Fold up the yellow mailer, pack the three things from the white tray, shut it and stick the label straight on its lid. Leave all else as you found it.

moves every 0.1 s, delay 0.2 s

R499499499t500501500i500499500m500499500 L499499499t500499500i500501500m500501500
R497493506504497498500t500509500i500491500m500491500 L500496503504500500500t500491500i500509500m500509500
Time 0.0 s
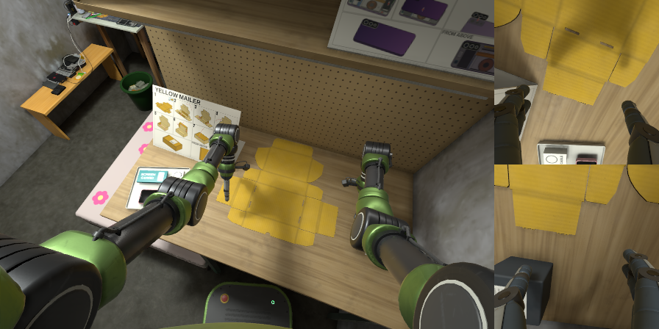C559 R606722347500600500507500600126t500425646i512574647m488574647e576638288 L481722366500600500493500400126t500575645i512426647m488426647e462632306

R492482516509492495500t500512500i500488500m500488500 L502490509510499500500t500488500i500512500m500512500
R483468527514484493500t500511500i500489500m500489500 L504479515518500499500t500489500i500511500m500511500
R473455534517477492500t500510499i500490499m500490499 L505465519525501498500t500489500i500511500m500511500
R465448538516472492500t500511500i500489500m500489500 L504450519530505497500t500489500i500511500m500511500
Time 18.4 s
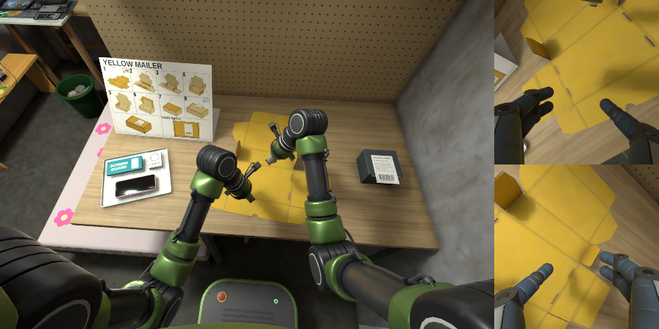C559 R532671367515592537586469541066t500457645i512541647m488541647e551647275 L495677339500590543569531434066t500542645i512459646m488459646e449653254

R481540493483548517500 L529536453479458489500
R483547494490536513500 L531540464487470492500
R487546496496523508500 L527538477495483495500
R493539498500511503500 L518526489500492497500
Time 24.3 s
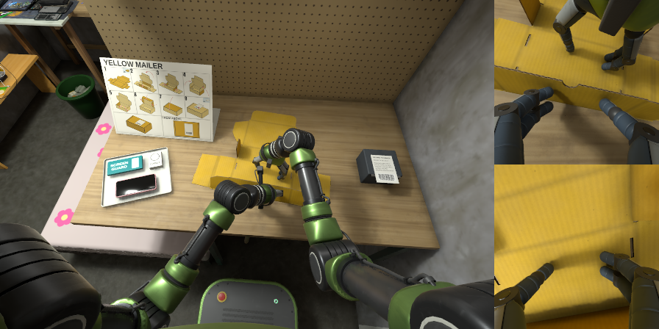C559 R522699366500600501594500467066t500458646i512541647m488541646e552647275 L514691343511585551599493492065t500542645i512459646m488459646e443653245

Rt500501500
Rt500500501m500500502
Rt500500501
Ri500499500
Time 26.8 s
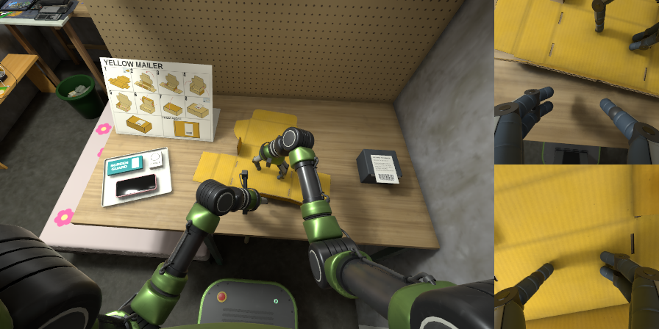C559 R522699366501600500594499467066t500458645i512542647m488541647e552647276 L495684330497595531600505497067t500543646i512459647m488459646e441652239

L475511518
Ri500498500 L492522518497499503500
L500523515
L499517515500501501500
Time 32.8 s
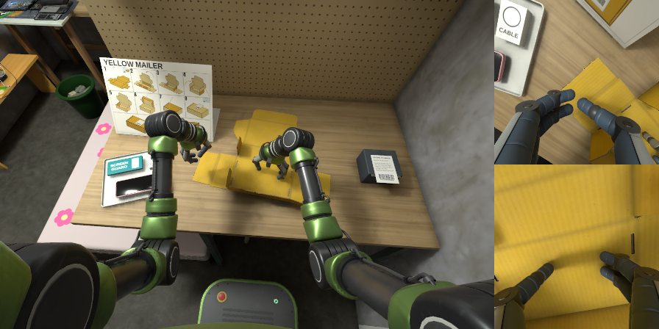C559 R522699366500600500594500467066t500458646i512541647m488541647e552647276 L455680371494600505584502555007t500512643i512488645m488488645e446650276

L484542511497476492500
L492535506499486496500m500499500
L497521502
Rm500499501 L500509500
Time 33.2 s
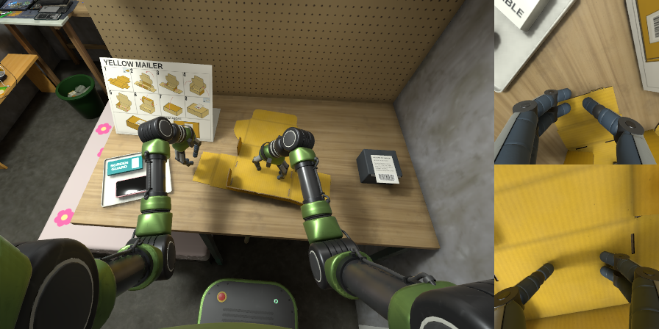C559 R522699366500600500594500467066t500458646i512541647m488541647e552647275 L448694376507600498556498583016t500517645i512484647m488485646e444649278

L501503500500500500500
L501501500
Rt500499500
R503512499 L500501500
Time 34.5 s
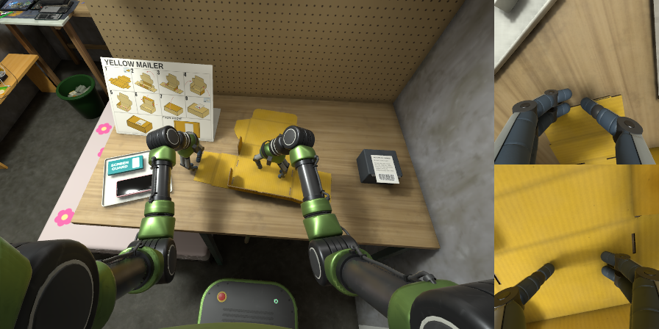C559 R523699368501600500594499465067t500460645i512544647m488545647e553646277 L451700376506600499554498584012t500513644i512484646m488484646e446650276

Ri500493500m500493500 L510489497499501498500t500507503
Rt500494501m500492500 L511489497498501496500t500508503
Ri500492500m500491500 L512489498498501494500t500509503
Rt500494500m500491500 L513489497498501492500t500510503
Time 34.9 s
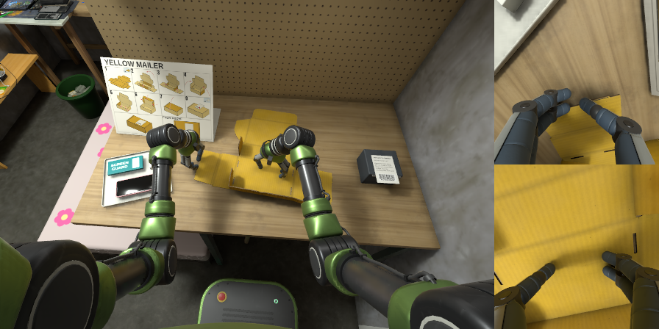C559 R523699368500600500594500465067t500460645i512544646m488545646e553646277 L452696376506600499554497584012t500512644i512484647m488484646e446649276

Ri500492500m500490500 L515489496497501492500t500511503
Rt500493501i500491501 L518489496497500491500t500512504
Rm500490501 L518491496497500492500t500513504m500501501
Rm500490501 L505499499498500497500t500514504
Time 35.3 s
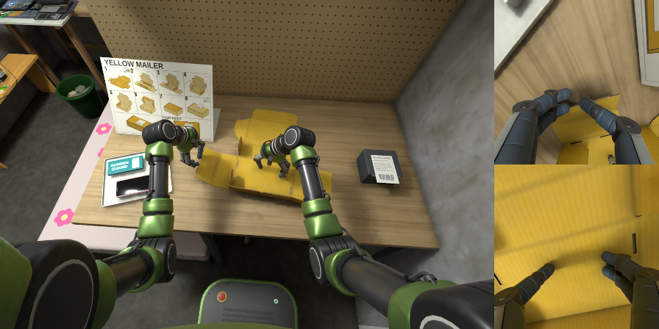C559 R523699368500600500594500465067t500459645i512543646m488544646e553646277 L454690375513599498554494584012t500513644i512484647m488484646e445649278

Rm500490501 L489509502499500502500
Ri500492500 L479523506501500508500t500514504
L478530507502500510500t500512503
Rt500495500m500492500 L484525505502500509500t500501500
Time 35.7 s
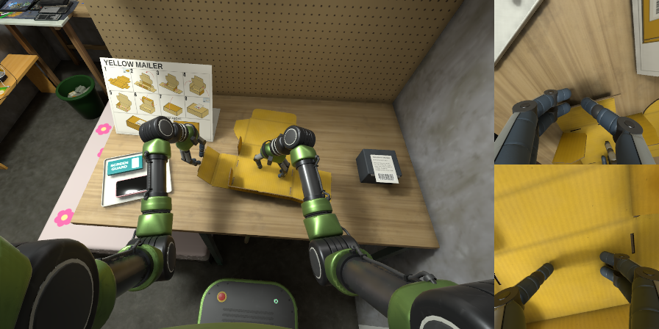C559 R523699369500600500594500465066t500457646i512541647m488541647e552646278 L453689375516599497554494584017t500518646i512484647m488484647e444649278

Lt500493498m500499500
Rt500496500 L496505501t500491498
Ri500494500 Lt500493498
hold
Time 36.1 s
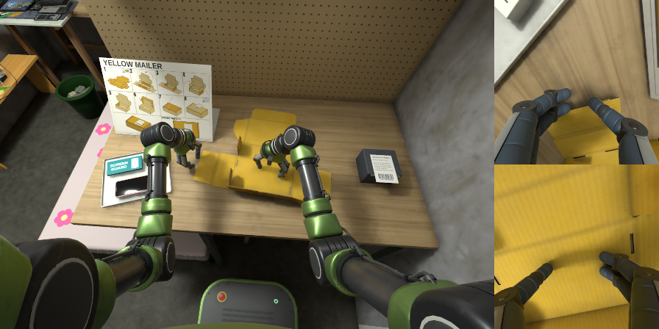C559 R523699368500600500594500465066t500457646i512540646m488540646e552646277 L448697376507600499554497584023t500524647i512484647m488485647e444649277

hold
Rt500497501
Ri500494501
L500502502
Rm500492501
hold
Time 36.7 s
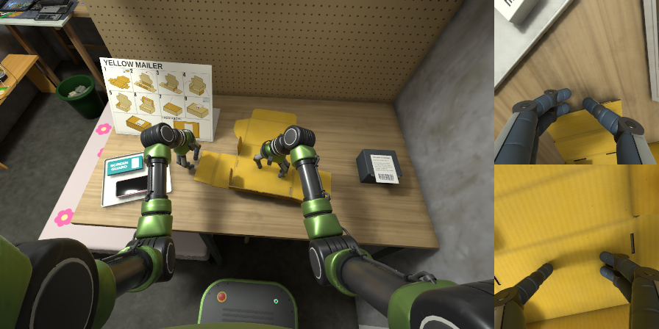C559 R523699368500600500594500465066t500457646i512541646m488541646e552646277 L447697376507600499554497584016t500517645i512484647m488484647e444649277

hold
R501514501500499501500 L501509500499499500500
R503515503500498501500m500492500 L504516499499498500500
R504515504 L511516498500498500500
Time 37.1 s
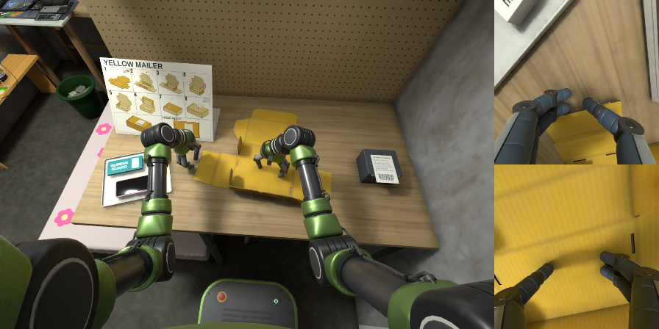C559 R523699368501600500594500465066t500458646i512541647m488541647e552646278 L447698376507600499554497584016t500517645i512484647m488484647e444649277

Rt500497500i500494500 L517509498
L518504497
R502514502500499500500i500496500m500495500 L516501498499500499500
R501514501m500495501 L514497497t500504502
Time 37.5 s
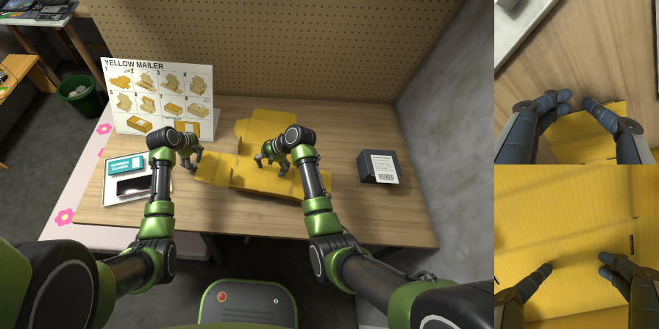C559 R524699370500600500594500466066t500456646i512539646m488539646e552646279 L450700377506600500552497585013t500515645i512485646m488484647e445650277

Rt500497501i500495501 L513493497t500506502
Rm500494501 L512491497t500508503m500501499
L511492497t500510503
L511492497498501497500t500511504
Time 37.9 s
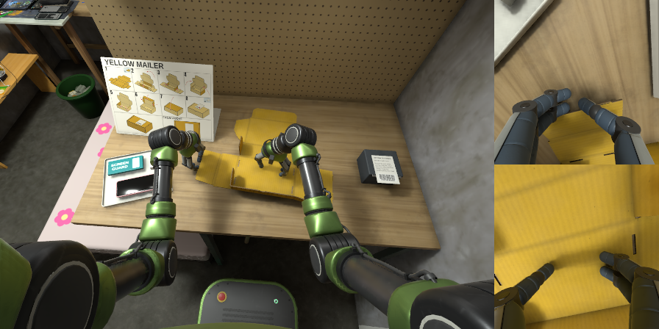C559 R524699369501600500594499467065t500459645i512541646m488541646e553646279 L453698376506600500552497586010t500511643i512484647m488483647e446650275

L512491497498501495500t500512504
L513490497497501493500t500513504
Ri500497501 L515490497497501492500t500514504
Rm500496501 L516490497497501492500t500514504
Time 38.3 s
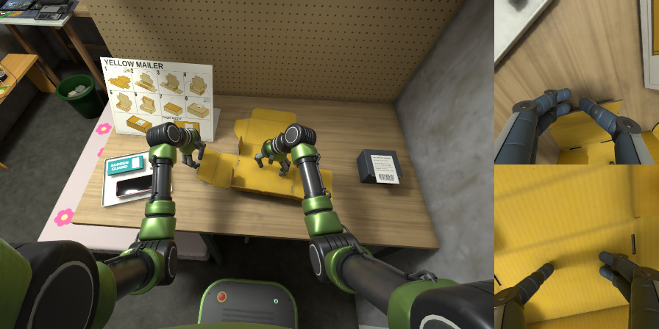C559 R524699370501600500594499467065t500458645i512540647m488540647e553646279 L454693375510600499551496586011t500512644i512484647m488484646e446650276

Ri500498500 L515492498498501493500t500514504
L501498501499501498500t500514504
L485506505500501503500
Ri500499501m500497501 L475517507501501509500
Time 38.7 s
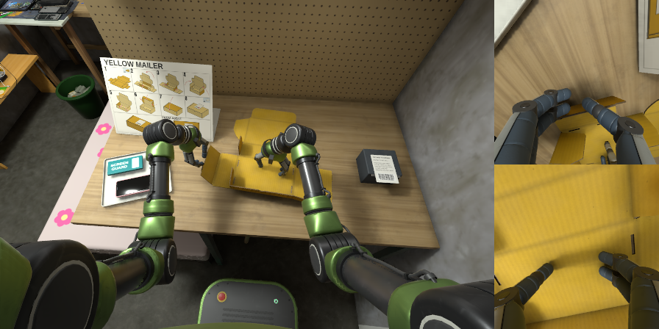C559 R524699370501600500594499467065t500457646i512539647m488539647e552646279 L458689374519598497551493585021t500522647i512484647m488484646e445650276

Ri500500501m500498501 L474526507501500511500t500501500
L483523504501500509500t500498499
Ri500501501m500499501 Lt500496499
L498505501t500492498
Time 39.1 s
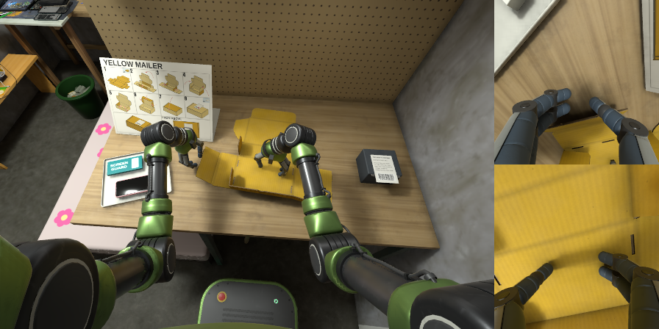C559 R524699370501600500594500467065t500457646i512539647m488539646e552646279 L450695376510600498552497585026t500527648i512484647m488484646e444649277

Lt500492498
Ri500501501m500499501
Ri500502501
R502514500m500500501 L502504500500500501500
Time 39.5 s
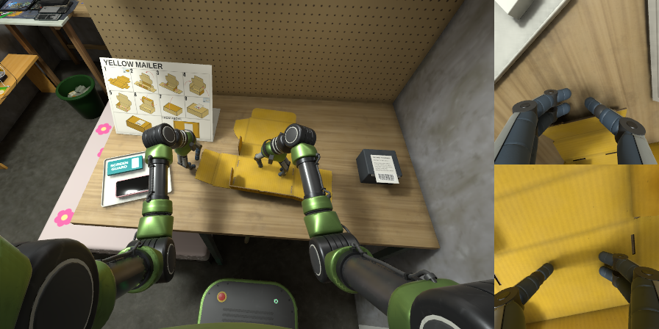C559 R524699370501600500594500467065t500458646i512540647m488540646e552646279 L448697376507600499552498585017t500518646i512484647m488484646e444649277

R503514501500499501500 L506509499501499503500
R504514502500498501500 L510511499501498503500
Ri500502501m500500501 L512507499500498501500
L511500499499499494500
Ri500502501 L511494498496501485500
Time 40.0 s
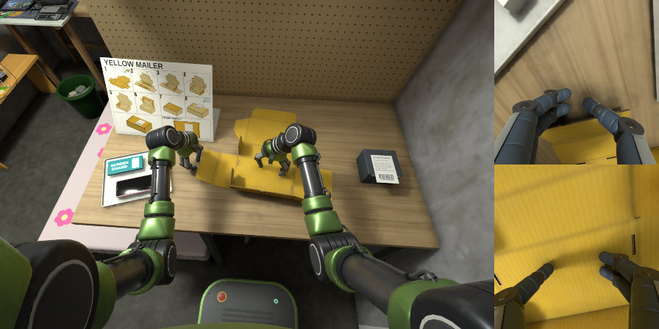C559 R524699370500600500595500468065t500458646i512540646m488540646e552646279 L450699376505600499552498586016t500517645i512484647m488484646e445650276

Rm500500501 L512490497495501477500
R503514501m500500501 L515490497494501472500t500503501
L518493497494501473500t500504501
Ri500502501 L523501496495501478500
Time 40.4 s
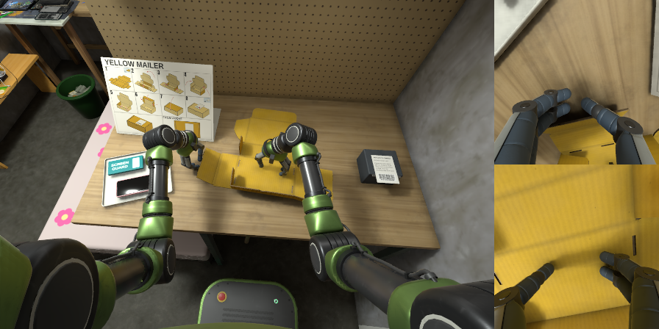C559 R525699370500600500595500468065t500459646i512541646m488541646e553646280 L453697376518598498550493587014t500515645i512484647m488484646e444649277

L528508495497501486500t500504502
Rm500501501 L529511496
L526506497
Ri500503501 L519496497500501501500
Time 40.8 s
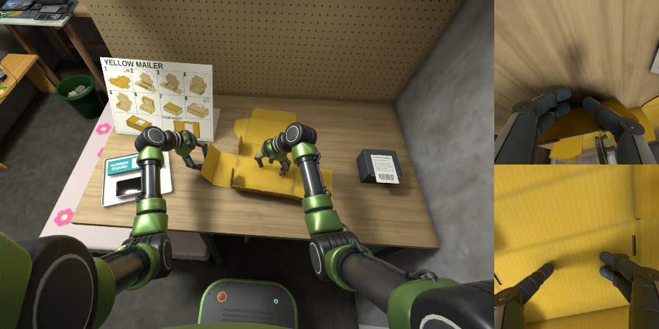C559 R524699370500600500595500468065t500458646i512540646m488540646e553646280 L461696374545589493547483587018t500519646i512484647m488484646e443649278

L514485499500500504500
Rm500502501 L513478499501500509500
Rt500496500 L519473498502501513500t500499499
Ri500503501 L526470497503503515500
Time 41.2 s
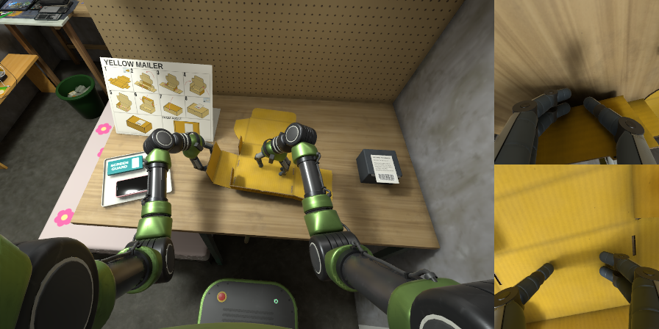C559 R524699370500600500595500468065t500458646i512541646m488540646e553646280 L467694373544590493547484587018t500519646i512484647m488484646e445650276

L532470495505508515500
L538474495506514513500t500499500
Rm500503502 L542480495507519510500
Ri500504502 L545487495506522505500
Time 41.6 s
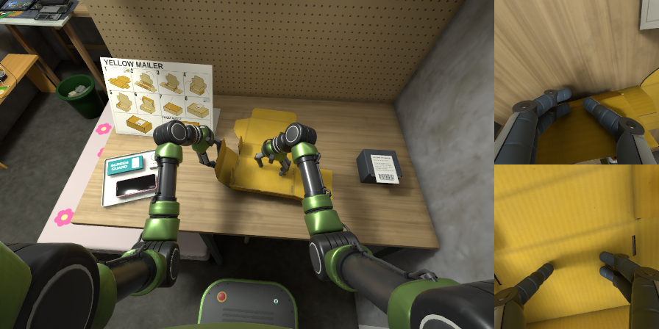C559 R524699370500600500595500468065t500458645i512540646m488540646e552646280 L475684371528596495554489584017t500518645i512484647m488484646e448650276

L538493495504520502500
L524497498
hold
Rt500497501i500505501 L504501501500501499500t500502500
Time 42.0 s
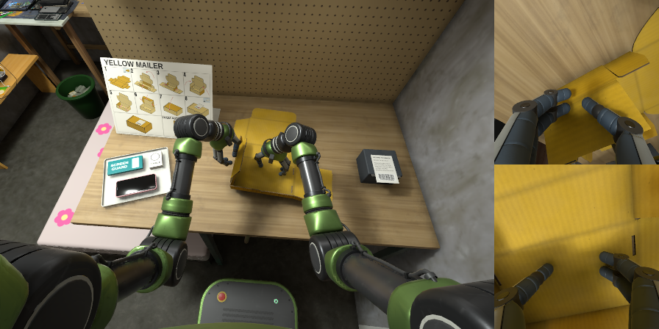C559 R524699370501600500595499468065t500458645i512540647m488540647e552645280 L488679369520598497573488568015t500516645i512484647m488484646e452649278

Rm500504501 Lt500503500
L501502501
L500500501t500508501i500496500m500496500
L499495502500499500500t500518501i500488500m500487500
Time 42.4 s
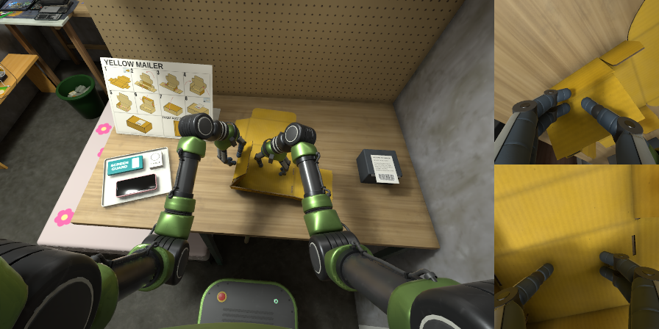C559 R524699370501600500595499468066t500458645i512541647m488541647e552645280 L490679369520598496574487566014t500515645i512484647m488484646e452649278

L495489502499496500500t500525500i500484499m500483500
L486488504498491499500t500523499
R504513500 L476491506496486499500t500517499i500492500
R504505501 L469494506495483498500m500497500
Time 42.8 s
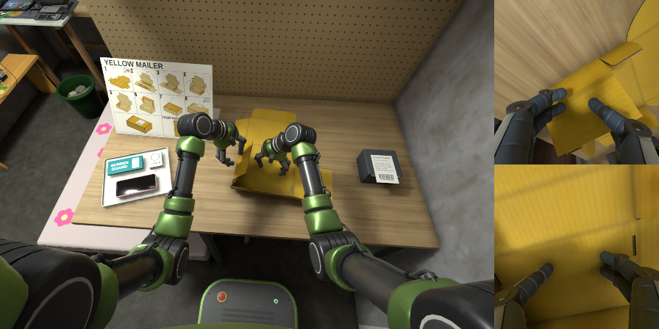C559 R524699370500600500595500468066t500458646i512541647m488541647e552645280 L489677369521598497573487567038t500530645i512475647m488474646e452649278

R505495501 L466493507495484498500t500503500
R504482500 L469482508496495499500t500499500
R503466498501499500500i500501500m500501500 L475470509498508502500t500496501
R502449493t500507499i500493499m500493499 L494466508501525505500t500492501
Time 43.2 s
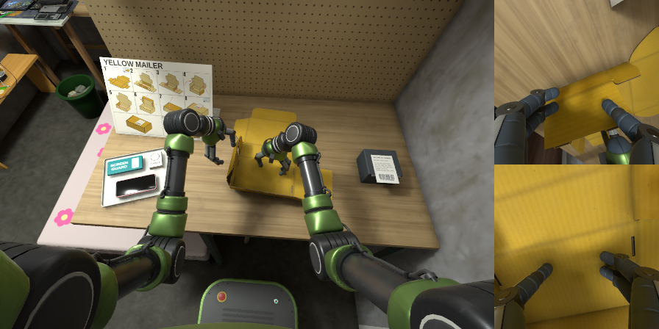C559 R524699370500600500595500468069t500456646i512542647m488542647e552645279 L479674370524597496559489580061t500545644i512467647m488467646e449649277

R503439487501499498500t500502499i500499499m500498499 L513470507503537509500t500491501
R506436478502500497500t500505499i500496499m500496499 L531477506506545510500
R510440470503500496500t500499500i500501500m500501500 L542484505508547510500t500496500
R514451457504501494500m500501500 L552492502510547508500
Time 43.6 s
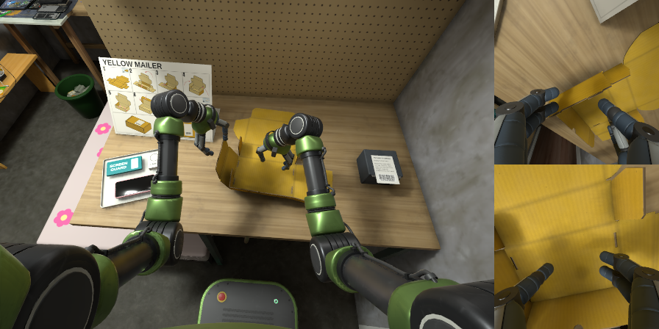C559 R525684368501600501595500469064t500459646i512541647m488540647e552646277 L475664373518598491576492565054t500538645i512467647m488467646e449645287

R516463446505502492500 L559502499510544507500
R518478437506503491500 L562519495508532504500
R518493434506503491500 L559537492504519502500
R516513436505503491500 L547556492502508500500
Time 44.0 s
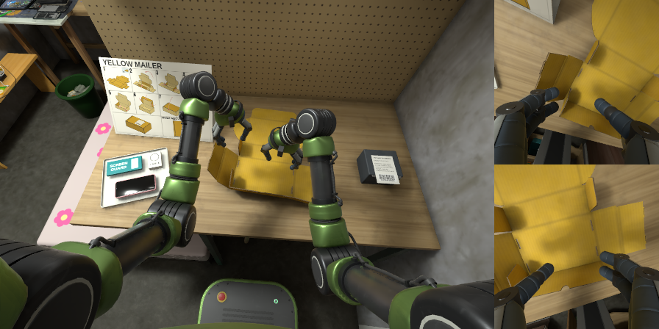C559 R529666355507600506595495468065t500458646i512541647m488540647e553649269 L491661374502600496599498514051t500535645i512467647m488467646e456640296

R512529443504502492500 L533566493501503500500
R508538456503502494500 L519565495
R504538470 L510557497
R501533482 L503544499
